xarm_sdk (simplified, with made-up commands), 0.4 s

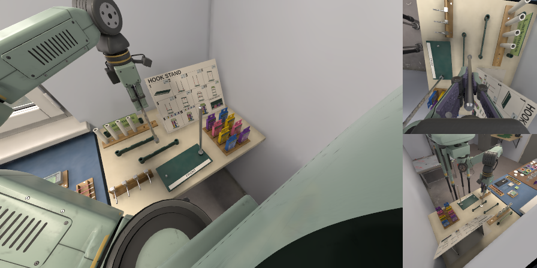R 673 -76 284, 0 -1 -100, 100 9 0, 9. Base. Camera 219 -42 592, 53 -35 -77, -56 -83 0
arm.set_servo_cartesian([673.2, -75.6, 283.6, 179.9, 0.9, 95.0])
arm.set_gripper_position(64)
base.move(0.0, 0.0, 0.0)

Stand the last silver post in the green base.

arm.set_servo_cartesian([638.5, -69.0, 284.6, 179.8, 0.8, 112.6])
arm.set_gripper_position(3)
base.move(-0.2, 0.0, 0.0)
